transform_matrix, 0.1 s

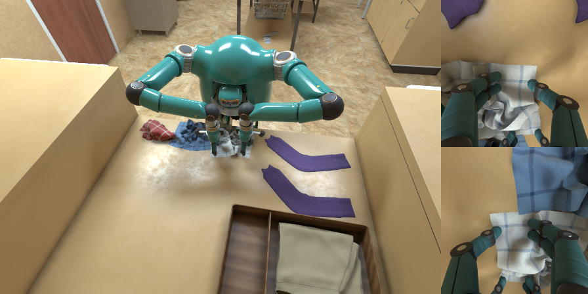R 337 -37 25, -3 0 -100, -98 -21 3, 44, tips 0 -31 146, 12 30 147, -12 30 147. L 313 106 25, -2 1 -100, 100 -7 -2, 44, tips 0 31 146, 12 -30 147, -12 -30 147. Base. Camera 1015 179 878, -62 -17 -77, -21 98 -5
right matrix: 0.209 -0.977 -0.034 0.337 -0.978 -0.209 -0.003 -0.037 -0.004 0.034 -0.999 0.025; gripper: 0.044; thumb: 0.000 -0.031 0.146; index: 0.012 0.030 0.147; middle: -0.012 0.030 0.147
left matrix: 0.068 0.998 -0.019 0.313 0.998 -0.068 0.006 0.106 0.005 -0.019 -1.000 0.025; gripper: 0.044; thumb: 0.000 0.031 0.146; index: 0.012 -0.030 0.147; middle: -0.012 -0.030 0.147
base: 0.000 0.000 0.000

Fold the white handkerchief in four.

right matrix: 0.209 -0.977 -0.034 0.337 -0.978 -0.209 -0.003 -0.037 -0.004 0.034 -0.999 0.022; index: 0.012 0.030 0.146
left matrix: 0.068 0.998 -0.019 0.313 0.998 -0.068 0.006 0.106 0.005 -0.019 -1.000 0.022
